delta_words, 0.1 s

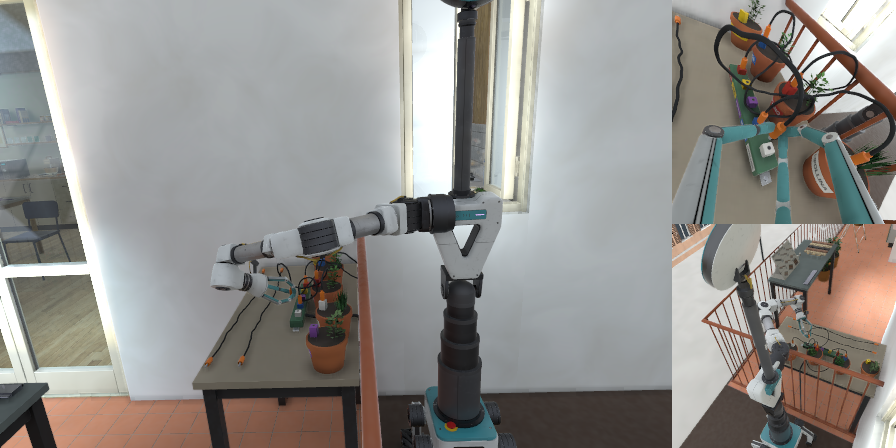R -196 619 1321, 63 50 59, 71 -7 -70, 6, tips 0 -21 197, 2 1 200, -4 1 201. Base. Camera 746, -2 27 96, 100 6 0

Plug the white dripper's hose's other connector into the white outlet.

R right 17 down 18 near 8 tipnear 1 tipright 1 open 44t500528491i461478475m543477473 B500500500
